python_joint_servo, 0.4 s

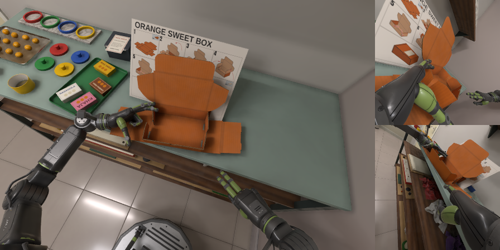R joints 111 59 -123 119 100 -24 -11, 438 -133 862, 11 16 -98, 47 86 20, 58, tips 24 76 101, 27 144 96, 4 154 102, -9 38 59, -21 38 54. L joints 16 51 -7 83 138 -58 -6, 494 278 911, -6 -99 -12, -98 9 -19, 96, tips 17 31 114, 28 -144 96, 21 -131 118, -10 -37 59, -21 -38 54. Torso joints 309. Base. Camera 299 24 1510, 43 18 -89, 49 -87 6
right.servo_j([1.936, 1.033, -2.139, 2.074, 1.743, -0.424, -0.190])
right.gripper.move(0.058)
right.move_thumb(0.024, 0.076, 0.101)
right.move_index(0.027, 0.144, 0.096)
right.move_middle(0.004, 0.154, 0.102)
right.move_ring(-0.009, 0.038, 0.059)
right.move_little(-0.021, 0.038, 0.054)
left.servo_j([0.283, 0.884, -0.121, 1.457, 2.411, -1.016, -0.104])
left.gripper.move(0.096)
left.move_thumb(0.017, 0.031, 0.114)
left.move_index(0.028, -0.144, 0.096)
left.move_middle(0.021, -0.131, 0.118)
left.move_ring(-0.010, -0.037, 0.059)
left.move_little(-0.021, -0.038, 0.054)
torso.move(0.309)
base.move(0.000, 0.000, 0.000)

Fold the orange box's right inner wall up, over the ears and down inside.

right.servo_j([1.825, 0.965, -1.928, 1.751, 2.162, -0.779, -0.728])
right.move_thumb(0.024, 0.075, 0.101)
right.move_middle(0.004, 0.153, 0.102)
right.move_ring(-0.010, 0.038, 0.059)
left.servo_j([0.282, 0.891, -0.141, 1.451, 2.404, -1.013, -0.070])
left.move_index(0.027, -0.143, 0.097)
left.move_middle(0.009, -0.123, 0.122)
left.move_ring(-0.010, -0.037, 0.058)
left.move_little(-0.021, -0.038, 0.055)
